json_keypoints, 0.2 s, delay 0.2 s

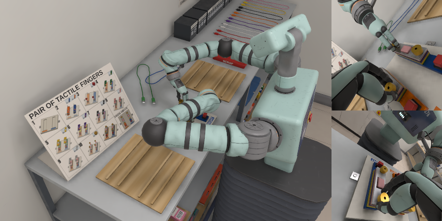R 472 -50 919, 0 -1 -100, -89 46 0, 18, tips 12 24 105, 18 54 105, 3 54 106. L 388 53 919, -1 0 -100, -98 20 1, 18, tips 13 -24 105, 17 -54 106, 3 -54 106. Base. Camera 11 926 1847, 36 -64 -68, -87 -50 1
{"right": {"points": [472.7, -49.1, 1038.7, 489.4, -58.4, 918.8, 455.6, -41.1, 918.7], "thumb": [12.4, 23.8, 104.8], "index": [18.1, 54.5, 105.2], "middle": [3.3, 54.2, 105.7]}, "left": {"points": [389.0, 52.4, 1038.9, 370.0, 56.7, 919.0, 406.7, 49.1, 918.8], "thumb": [12.9, -23.7, 104.7], "index": [17.5, -53.9, 105.9], "middle": [3.0, -53.8, 106.0]}, "base": [0.0, 0.0, 0.000]}

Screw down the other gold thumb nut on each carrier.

{"right": {"points": [470.4, -49.0, 1038.5, 473.1, -60.0, 918.6, 467.6, -39.0, 918.5], "thumb": [13.3, 32.8, 101.8], "index": [17.0, 50.4, 103.2], "middle": [3.3, 50.8, 104.0]}, "left": {"points": [388.0, 54.5, 1037.8, 382.1, 64.4, 917.9, 392.3, 46.5, 917.7], "thumb": [13.3, -31.9, 102.6], "index": [17.5, -48.5, 103.9], "middle": [3.4, -50.3, 104.1]}, "base": [0.0, 0.2, 0.000]}
